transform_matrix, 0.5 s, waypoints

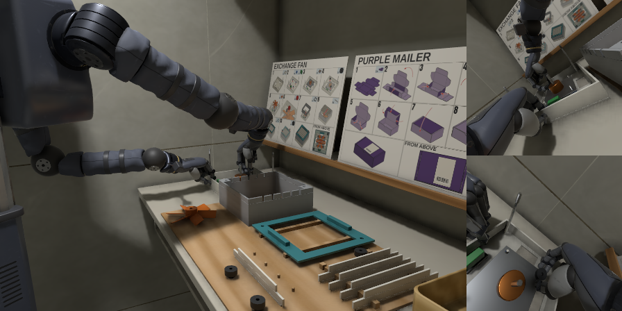R 661 -205 840, -4 -8 -100, 49 87 -9, 20, tips 15 28 125, 24 63 125, 6 63 126, -10 40 66, -21 39 59. L 522 -137 823, 47 -19 -86, -81 29 -50, 0, tips 13 -51 119, 16 -62 124, 7 -45 63, -10 -43 56, -22 -42 51. Base. Camera -427 -875 1189, 81 54 -22, 55 -83 -3
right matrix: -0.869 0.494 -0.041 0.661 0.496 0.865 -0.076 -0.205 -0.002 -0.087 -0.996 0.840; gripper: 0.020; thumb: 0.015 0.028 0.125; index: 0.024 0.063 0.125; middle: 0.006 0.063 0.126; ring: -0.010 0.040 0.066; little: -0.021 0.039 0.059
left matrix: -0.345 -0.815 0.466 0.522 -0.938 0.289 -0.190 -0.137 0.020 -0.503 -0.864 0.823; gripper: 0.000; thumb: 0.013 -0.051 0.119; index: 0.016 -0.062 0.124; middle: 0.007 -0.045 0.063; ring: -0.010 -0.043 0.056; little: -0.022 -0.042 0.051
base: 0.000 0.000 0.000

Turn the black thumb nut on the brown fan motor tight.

right matrix: -0.210 0.974 -0.085 0.661 0.978 0.209 -0.018 -0.205 0.000 -0.087 -0.996 0.838; gripper: 0.002; thumb: 0.017 0.042 0.121; index: 0.023 0.058 0.124; middle: 0.006 0.055 0.122; ring: -0.010 0.040 0.063; little: -0.020 0.039 0.056
left matrix: -0.347 -0.817 0.461 0.524 -0.938 0.301 -0.173 -0.138 0.003 -0.492 -0.871 0.813; thumb: 0.027 -0.081 0.098; index: 0.031 -0.008 0.083; ring: -0.010 -0.043 0.055
base: 0.000 0.000 -0.001
